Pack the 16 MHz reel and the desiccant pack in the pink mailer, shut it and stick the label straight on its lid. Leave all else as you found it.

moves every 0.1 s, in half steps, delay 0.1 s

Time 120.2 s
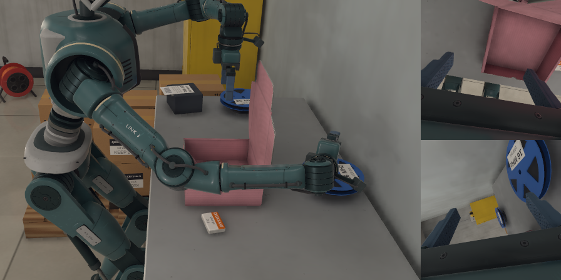C529 R586644498539526588489597476104e491635461 L522629558500600500508500400110e499584629

R500534500e502536500 L500534500e500534498
R500536500e502536500 L500536500e500536498
R500536500e500536500 L500536500e500538500
R500536500e500536498 L500536500e500536500
R500538500e500536500 L500538500e500536500
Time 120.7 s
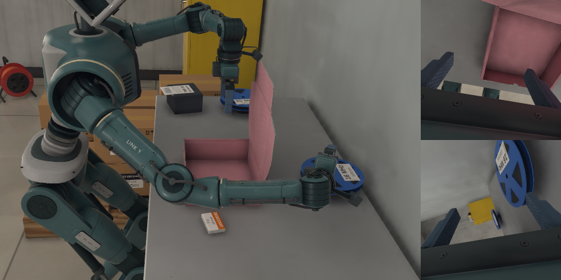C529 R586654498539526588489597476104e491645461 L522639558500600500508500400110e499594628

R500536500e502536500 L500536500e500536500
R500536500e502536500 L500536500e500536500
R500532500e502536498 L500532500e498534498
R500524500e502532498 L500524500e498530498
R498512500e502520498 L500512500e498518498
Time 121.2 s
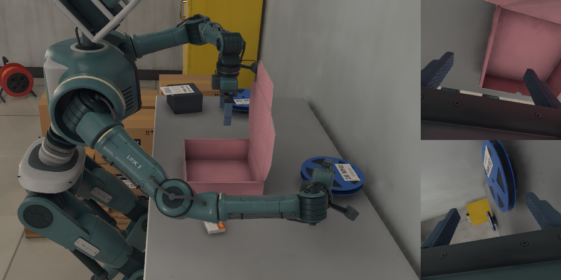C529 R586663498539526588489597476104e491655461 L522648558500600500508500400110e499603628

hold
hold
hold
hold
L500502500
R504510506502500500478
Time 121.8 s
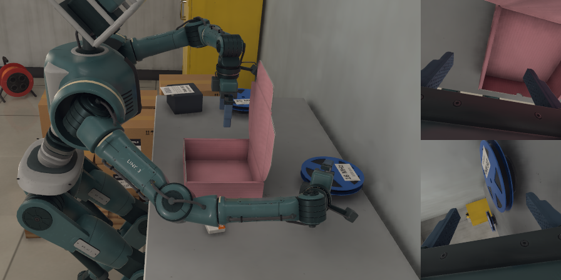C529 R586664498539526588489597476104e491658461 L522649558500600500508500400110e499606628

R511524513504498498500
R516530529504498498500
R521522545506500498500
R524512554506500498500
R524510554506500498500
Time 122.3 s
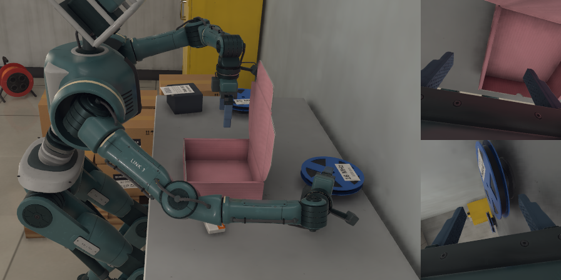C529 R589669504539522589491597480082e494659466 L522649558500600500508500400110e499606628

R519508541504500498500
R509504519
R502500504
hold
R500502500500500500460
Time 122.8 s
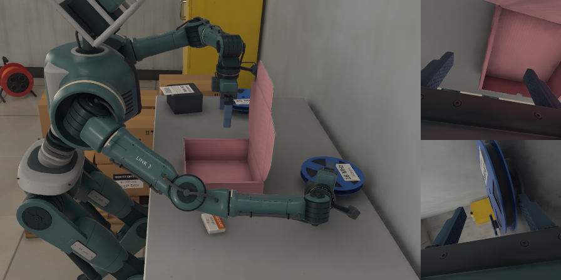C529 R593671513539519590492598483082e498659473 L522649558500600500508500400110e499606628

R500500500500500500460
R500500500500500500460
R500500500500500500460
R500500500500500500460
R500498500500500500463
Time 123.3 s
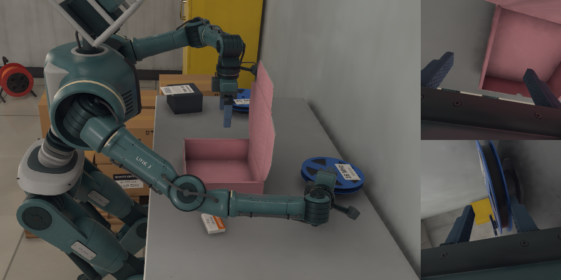C529 R593671513539519590492598483050e498659473 L522649558500600500508500400110e499606628

hold
hold
R500500500
hold
hold
R500500500500500500493
R500500500500500500504
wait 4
R495478490
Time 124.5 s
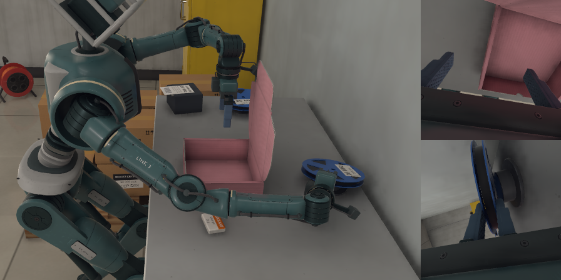C529 R593671513539519590492598483018e498659473 L522649558500600500508500400110e499606628

R490456479500502500500
R484438467
R477436459500502500500
R470448438496504502500e468490442
R460466419492506505500e459490435
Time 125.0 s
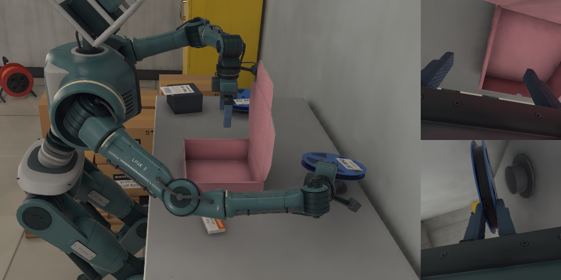C529 R590660506540521589491598481018e494658465 L522649558500600500508500400110e499606628

R456478409490508507500e453490435
R456482413490508505500e456488443
R463488428492506505500e463488456
R474490450496504502500e474492472
R488494473e487496485
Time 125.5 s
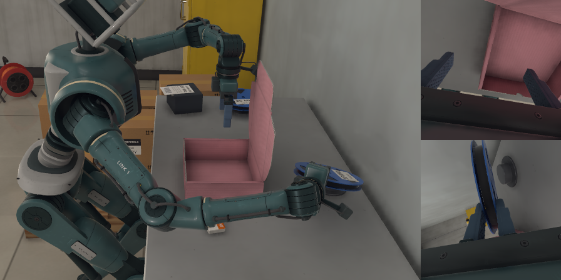C529 R579653484544532584484595472018e483654449 L522649558500600500508500400110e499606628

R495496492500500500500
R500498500
R500498500502500498500
R500500500
hold
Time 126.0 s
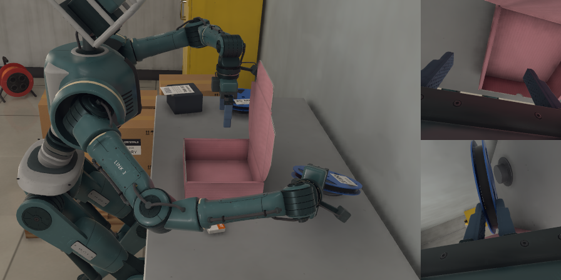C529 R577653481544533583484594471018e481654447 L522649558500600500508500400110e499606628

hold
R500492502e500494502 L500494500e500494500
R500482500e500484502 L500486500e500484500
R500472500e500474500 L498476500e500474500
R500464500e500466500 L498466500e500466500
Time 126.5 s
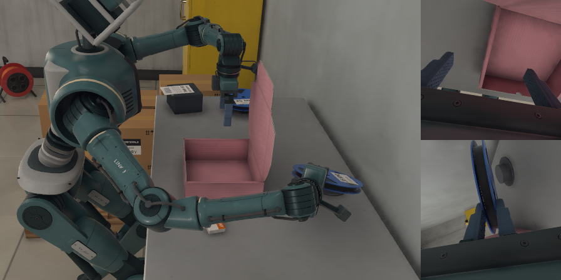C529 R577651481544533583484594471018e481652447 L522648558500600500508500400110e499604628

R500454500e500458500 L500456500e500458500
R498446500e502454500 L500448500e500452498
R498444500e502452500 L500444500e498450498
R500446500e502454500 L500448500e498452500
R500452500e502458500 L500456500e500456500
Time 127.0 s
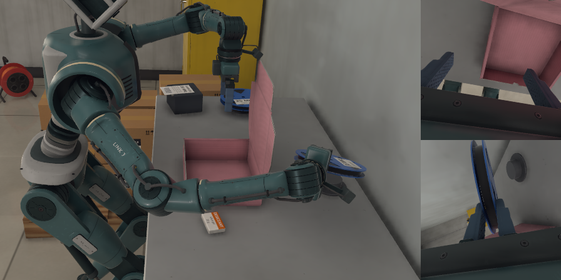C529 R577639481544533583484594471018e481640447 L522635558500600500508500400110e499592628

R500458500e500460500 L500458500e500458500
R500456500e500458500 L500458500e500458500
R498458500e500460500 L498460500e500460500
R498458500e500460500 L498460500e500460500
R500458500e500458500 L500458500e500458500
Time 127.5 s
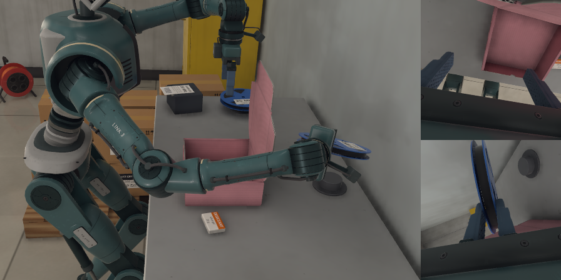C529 R577627481545533583484594471018e482629447 L522623558500600500508500400110e499581628

R500454500e500458500 L500456500e500456500
R500456500e500458500 L500458500e500458500
R500458500e500458500 L500460500e500458500
R500456500e500458500 L500458500e500458500
R498454500e500458500 L500456500e500458500
